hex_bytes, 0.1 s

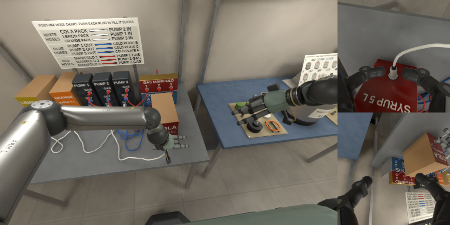R 327 409 404, -45 75 49, -74 0 -67, 76, tips 0 -48 145, 23 103 129, 0 46 147, -23 102 129. L -6 653 346, 16 95 29, -97 21 -15, 25, tips 0 22 129, 23 -100 132, 0 -21 131, -23 -98 133. Base. Camera 737, 0 75 67, 100 0 0

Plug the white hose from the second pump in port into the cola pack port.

800800800800800800668800800800800800800800800800800800800824824763800800800CD7800800800800800800800800800800800800800800800
